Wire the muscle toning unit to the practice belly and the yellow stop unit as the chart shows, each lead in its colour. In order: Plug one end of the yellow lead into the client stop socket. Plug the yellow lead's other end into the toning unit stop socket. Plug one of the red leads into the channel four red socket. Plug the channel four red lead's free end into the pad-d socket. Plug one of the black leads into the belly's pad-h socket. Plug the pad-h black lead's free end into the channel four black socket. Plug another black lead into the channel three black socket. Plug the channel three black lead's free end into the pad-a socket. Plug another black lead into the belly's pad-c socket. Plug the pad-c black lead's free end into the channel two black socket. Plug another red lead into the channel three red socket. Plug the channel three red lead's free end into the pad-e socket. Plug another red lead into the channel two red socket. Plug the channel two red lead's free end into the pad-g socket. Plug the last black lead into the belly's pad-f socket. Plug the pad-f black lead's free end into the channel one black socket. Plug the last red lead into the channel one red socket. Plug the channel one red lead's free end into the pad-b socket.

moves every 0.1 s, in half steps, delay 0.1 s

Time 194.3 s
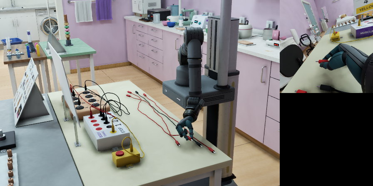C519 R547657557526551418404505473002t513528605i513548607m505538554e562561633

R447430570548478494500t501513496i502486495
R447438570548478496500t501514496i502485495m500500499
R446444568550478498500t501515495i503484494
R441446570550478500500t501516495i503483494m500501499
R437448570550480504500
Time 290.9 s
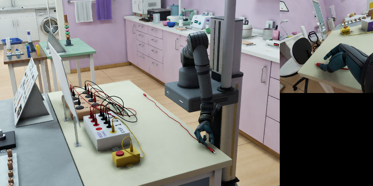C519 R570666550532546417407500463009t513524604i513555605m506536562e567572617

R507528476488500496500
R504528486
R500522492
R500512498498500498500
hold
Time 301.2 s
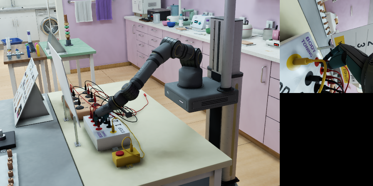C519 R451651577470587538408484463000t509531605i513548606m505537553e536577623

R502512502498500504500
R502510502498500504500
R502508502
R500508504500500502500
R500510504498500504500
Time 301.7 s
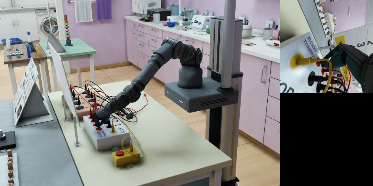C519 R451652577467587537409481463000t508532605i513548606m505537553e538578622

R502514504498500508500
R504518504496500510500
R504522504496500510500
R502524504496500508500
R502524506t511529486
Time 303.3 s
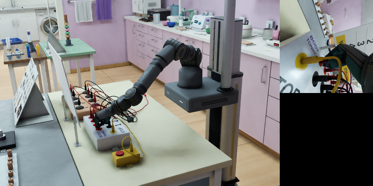C519 R451654577463586535410476464000t506535603i513549606m505537553e540579620

R500498502t510527487
R500498502500500500500t509518492i505477489m500500502
Rt507502498i501493496m500499503
R500496502t507490501i500505499m500499507
R504486500t507490501i500507499m500500505
R506468496t506490501i499506500m500500505
R510438492t502495500i499504500m500500504
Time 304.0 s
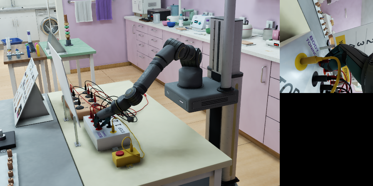C519 R452653577463586535410476463007t512526604i513554605m505536559e540578621

R518408489t500499500i500501500m500500503
R528386489
R542380493i500499500
R562396508
R577422521
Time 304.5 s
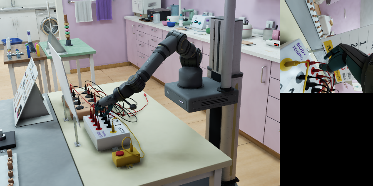C519 R457634575463586535410476463010t513523605i513556605m505536562e545565626

R573454527
R557478524
R533494515
hold
R504500504
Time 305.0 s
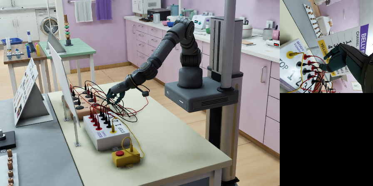C519 R469626579463586535410476463010t513523605i513555605m505536562e553556631

hold
hold
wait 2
B500498500
B499491500
B497481500
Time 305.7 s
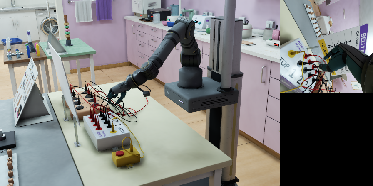C519 R469626580463586536410476464010t513523605i513555605m505536562e552556632

B496471500
B494461500
B493452500
B492444499
B492437499
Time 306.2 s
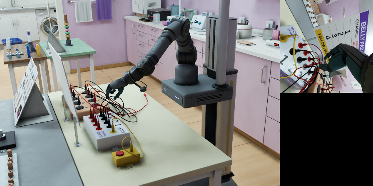C519 R465626600463586536410476464010t513523605i513555605m505536562e548556652

B491432499
B490428500
B489426500
B489425500
B490426499
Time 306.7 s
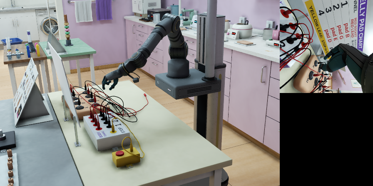C519 R456626635463586536410476464010t513523605i513555605m505536562e539556686

B490428499
B491432500
B491437500
B492444500
B493452499
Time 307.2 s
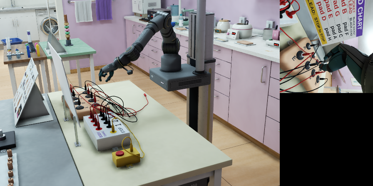C519 R448626667463586535410476464010t513523605i513555605m505536562e531556718

B495461500
B496471500
B497481500
hold
hold
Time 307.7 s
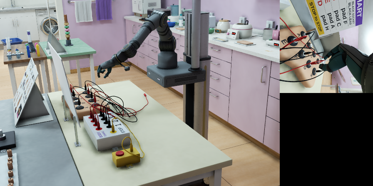C519 R445626681463586535410476464010t513523605i513555605m505536562e528556731

hold
hold
hold
R514502508502502498500
R533508517504504496500
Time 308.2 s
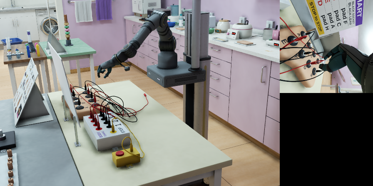C519 R445626680464586536410477464010t513523605i513555605m505536562e528556731

R571518533510508492500
R604526548516512489500
R634534563522516487500
R649540573524518487500
R657550578524518487500
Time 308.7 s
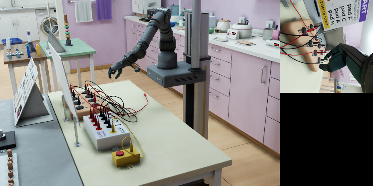C519 R466632690472584547406486469010t513523605i513555605m505536562e536551735

R657558580524516487500
R651570579524514487500
R641582579522514489500
R621596576518512493500
R600604572514510495500
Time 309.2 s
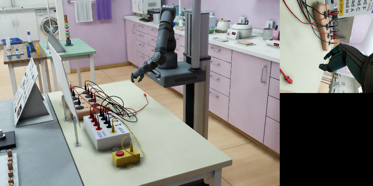C519 R497646706483577562403497477010t513523605i513555605m505536562e543550736

R564594556
R535572539
R511542522
R502518510500500498500
hold
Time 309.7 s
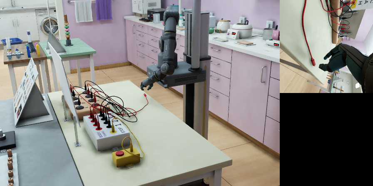C519 R505660714486574565402499480010t513523605i513555605m505536562e546555730

hold
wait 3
R498502506504500500500
R496506510510500502500
R495518516520498503500
R495530518528498505500
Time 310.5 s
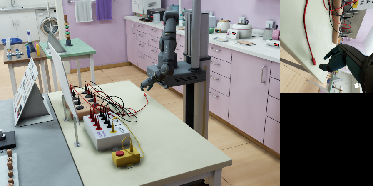C519 R505661716485571569402500479010t513523605i513555605m505536562e546557728

R495546516528498505500
R496554512522500505500
R496548506512500502500
R498534504
R498518502
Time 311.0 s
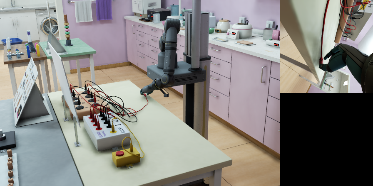C519 R504670718483560578402500479010t513523605i513555605m505536562e547567720

hold
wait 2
Rt501505500i501495500
hold
Rt501505500i501494500
Rt501505500i501493500
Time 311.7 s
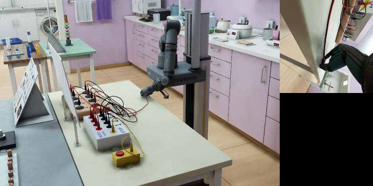C519 R504670718483560578402500479006t512526605i512554606m505536562e547568719

Rt501505500i501492499
Rt500505500i501490499
Rt500506500i501490499
Rt501504499i502492498
Rt501508497i502488496m500500498
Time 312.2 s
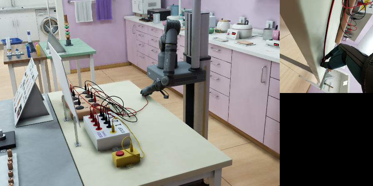C519 R504670718483560578402500479001t512530606i513551607m505537562e547568719

Rt503513495i503485494m500500497
Rt503515494
Rm500500497
R500496502t501513495
R498480502t501512496i503484494m500500497
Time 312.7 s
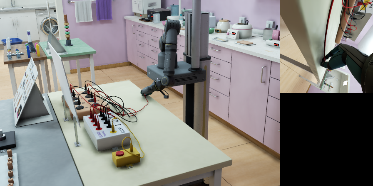C519 R504670718483560578402499479000t513532604i513550607m505537558e547568719

R486450496496502496500
R467412485490504492500t501510497i501486495m500500497
R439386474479510483500t501509497i500488496
R413376463467516475500t502511496i501487495m500500498
R392380454455520470500t502513495i502486495m500501498
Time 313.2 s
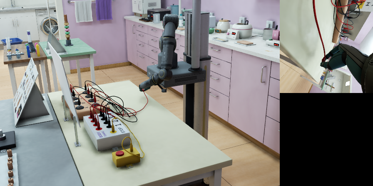C519 R499657715489566574402504482000t512530605i513549606m506537555e541555730

R378390448447522470500t502514495
R368402441443518474500t502509497i502490497
R362414439439514476500t501506498i501493498
R356424437437508480500t501508497i501492497m500500501
R354434437435504484500t501510497i501490497
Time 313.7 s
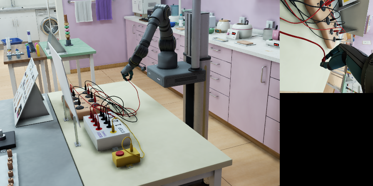C519 R475637702513589544402519490001t513530605i513549606m506538553e529547743

R352444435432498488500t502511497i502489497m499500500
R352454433430496490500t502512496i502488496m500500499
R350464431428494493500t502513496i503486495
R350472431426496495500t501514495
R348480431422500499500t501513496i502486495
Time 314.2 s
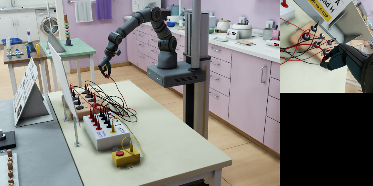C519 R445626686522598499405521479001t513530605i514549606m505538553e513553745

R348488431420508501500
R354502433420512507500t502513496
R364518437424514511500
R392536450440512512500
R427556469462510509500
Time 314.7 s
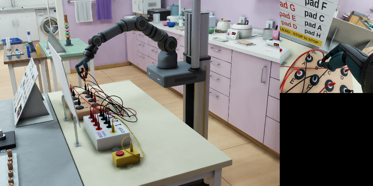C519 R415625671518584449403506476001t512530605i514549606m506538553e493571748

R465574483
R488592492
R498590496t503512496i501489496
R500574498498500500500t503508498i501492498
R502548500t502507498i500494498m500500501
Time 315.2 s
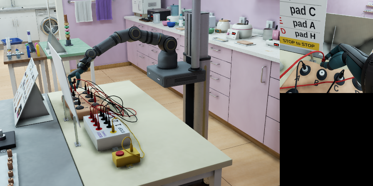C519 R408640667514578439402501479001t513530605i513549606m506538553e487583748

Ri501493498
R502508500m500500502
hold
hold
hold
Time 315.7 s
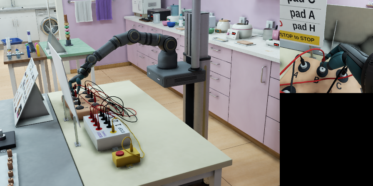C519 R408644667514578439402500478001t514530605i513550606m506538555e486585748

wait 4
R502500502
hold
hold
hold
R504504502500500512500
R506508504499500522500
R506512504499500522500
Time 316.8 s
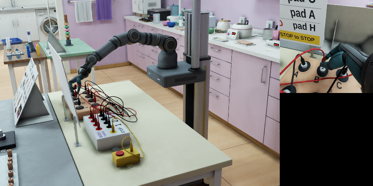C519 R409645667512578439402498478001t514530605i513550606m506538555e486583749

R504510504
R500512500
R498510500t499507498
R498510500
R500508500
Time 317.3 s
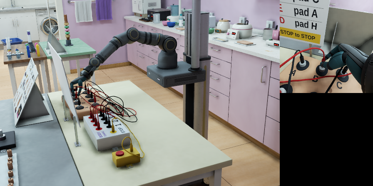C519 R409648667506579439403490478001t513530605i513550606m506538555e486584751

R500506502
hold
Rt501509497i502491497
Rt501510497i502490497m500500499
Rt501511496i502489496
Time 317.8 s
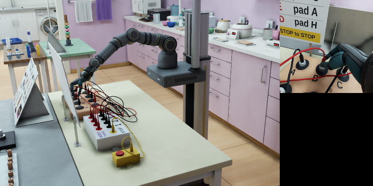C519 R409648667505579438403490478001t513530605i513550606m506538555e485584751

Rt500512496i501487496m500500498
Rt500513495i501486495
Rt500514495i502486495
Rt500513496
hold
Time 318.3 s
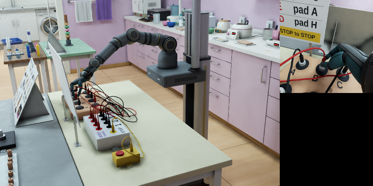C519 R409648667505579438403490478000t513531604i513549606m506538553e485584751

hold
R500506500t502521491i504479491
R502510500t503528486i506472486
R502512500i506472485
R502512500
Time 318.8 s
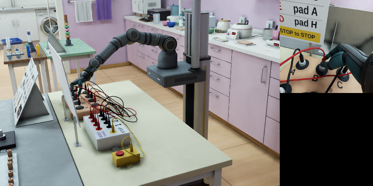C519 R409649667505579438403490479000t514531604i513549606m506538553e485584751

R500512500i506471485
R500508498
R500508500
R502510500
R502512500
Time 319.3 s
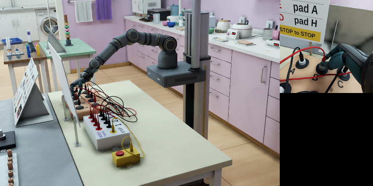C519 R409650667505579438403490479000t514532604i513549606m506538553e485585751

R502518500
R502522500
R502524500
R502526500
R502524500
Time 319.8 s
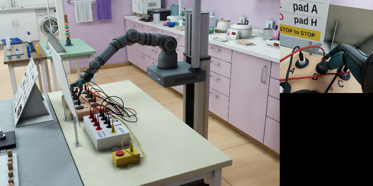C519 R409651667505578438403489479000t515532604i513549606m506538553e485586751

hold
R502516500t500526487i506470484
R502510500
R502504500
R502504500
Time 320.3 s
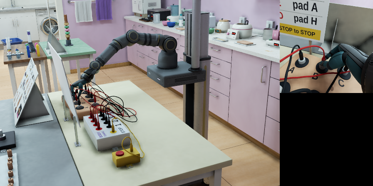C519 R409651667505578438403489479000t515532604i513550606m506538553e485586751

hold
hold
R502502500500500500500t499520491i504477489
R500498502t499507498i501492498
Rt500499500i499500500
R500496502t500499500i499501500
